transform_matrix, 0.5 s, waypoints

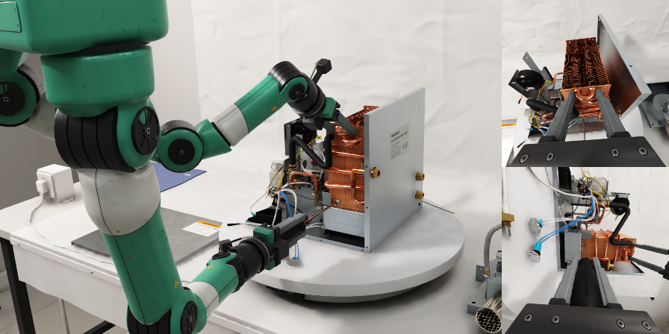R 488 22 179, 97 25 0, 0 -3 100, 27. L 637 43 358, 79 21 -58, 26 -97 0, 42. Base. Camera -274 -864 689, 56 77 -30, 80 -60 -6
right matrix: -0.250 0.003 0.968 0.488 0.968 -0.025 0.250 0.022 0.025 1.000 0.003 0.179; gripper: 0.027
left matrix: 0.557 0.257 0.789 0.637 0.148 -0.966 0.210 0.043 0.817 0.000 -0.577 0.358; gripper: 0.042
base: 0.000 0.000 0.000

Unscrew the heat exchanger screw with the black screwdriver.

right matrix: -0.256 -0.021 0.966 0.489 0.964 0.073 0.257 0.024 -0.076 0.997 0.002 0.179; gripper: 0.000
left matrix: 0.558 0.257 0.789 0.639 0.147 -0.966 0.211 0.044 0.817 -0.002 -0.577 0.358; gripper: 0.033
